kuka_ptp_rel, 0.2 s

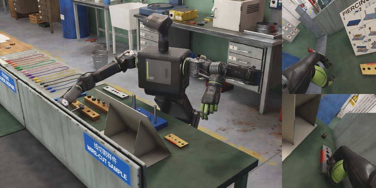R joints 70 34 -68 49 116 -53 -61, 664 -199 21, 15 23 -96, 52 80 28, 0, tips 21 44 80, 17 52 126, 7 43 74, -10 40 66, -22 39 60. L joints 95 85 -71 114 82 -79 29, 437 397 209, 0 -1 -100, -100 0 0, 33, tips 15 -23 124, 23 -70 126, 6 -70 125, -10 -40 66, -21 -39 59. Torso joints 369. Base. Camera 1803 770 939, -81 -42 -41, -45 89 -3

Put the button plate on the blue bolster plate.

R: PTP_REL {A1 -1.90, A2 4.68, A3 0.54, A4 6.79, A5 -0.23, A6 1.00, A7 2.01}
R: SET_index({index_x -0.3, index_y 1.5, index_z 0.1})
L: GRIP(32.6)
